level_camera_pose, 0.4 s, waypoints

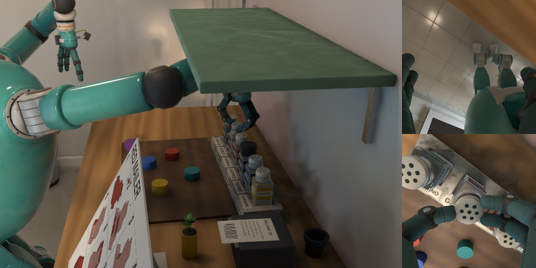R 106 498 1206, 6 100 7, 73 1 -68, 25, tips 0 -22 129, 12 19 131, -12 20 131. L -452 421 1524, 0 100 1, 61 1 -79, 126, tips 0 75 145, 12 -74 147, -12 -74 147. Base. Camera 617, 0 40 92, 100 0 0
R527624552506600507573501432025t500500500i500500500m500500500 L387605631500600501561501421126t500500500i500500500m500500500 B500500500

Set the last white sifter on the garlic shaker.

R526626552499600500573501432010t500509496i500492496m500491496
